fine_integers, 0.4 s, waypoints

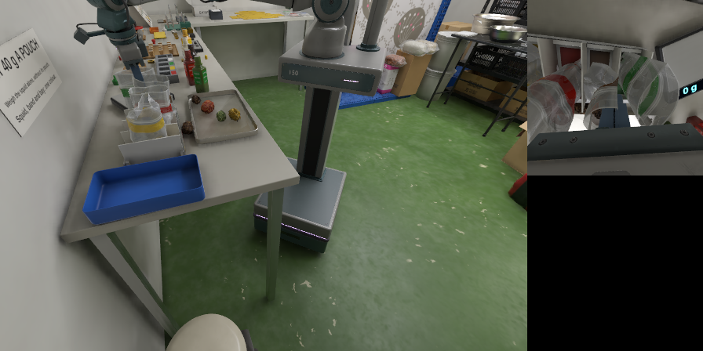R 525 -423 971, -14 -10 -98, -56 -81 16, 0. Base. Camera 1029 191 1236, -69 -30 -66, -40 92 0
52502,-42309,97090,28627,-9002,-1637,29,0,0,0

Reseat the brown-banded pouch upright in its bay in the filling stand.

52451,-42312,97063,28617,-9000,-1628,0,-14,-1,-10
